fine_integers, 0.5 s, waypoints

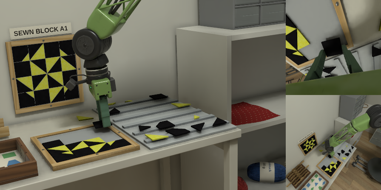R 947 94 33, -4 -6 -100, 71 -70 2, 49. Base. Camera 241 1071 442, 49 -83 -27, -87 -49 -5
94651,9438,3324,28557,11982,-901,4907,0,0,0

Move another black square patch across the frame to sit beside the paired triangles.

88761,14102,3358,27682,14768,77,4371,9,1,2
